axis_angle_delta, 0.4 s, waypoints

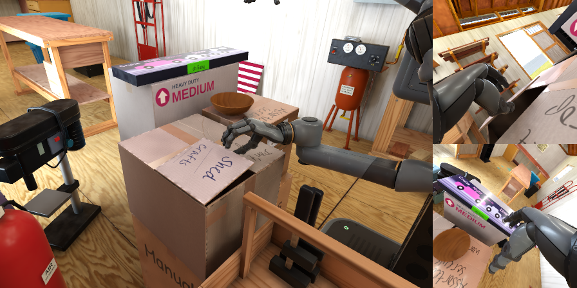R 602 72 1164, 0 0 -100, 100 0 0, 96, tips 17 -13 122, 29 106 124, 6 107 125, -18 107 121. L 409 436 812, 46 63 -63, -39 -49 -78, 37, tips 17 -19 124, 26 -73 125, 6 -73 125, -15 -73 121. Camera 0 955 1200, 58 -64 -50, -73 -68 2

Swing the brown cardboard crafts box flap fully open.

right position: 0.0 0.1 0.0
left position: 0.0 -1.1 0.2; rotation: 0.95 0.00 0.31 0.2; gripper: 3.3; thumb: -0.1 -0.3 0.0; index: 0.0 0.0 0.0; middle: 0.0 0.0 0.0; ring: 0.0 0.0 0.0
